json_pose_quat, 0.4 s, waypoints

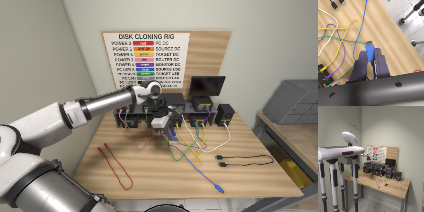R 583 10 260, -10 -41 -91, -97 25 -1, 16. Base. Camera 255 14 672, 78 13 -61, 16 -99 0
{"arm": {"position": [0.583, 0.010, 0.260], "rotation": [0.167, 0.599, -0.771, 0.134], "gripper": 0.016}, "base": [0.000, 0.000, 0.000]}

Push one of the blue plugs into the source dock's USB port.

{"arm": {"position": [0.595, 0.081, 0.249], "rotation": [0.123, 0.789, -0.576, 0.174], "gripper": 0.000}}
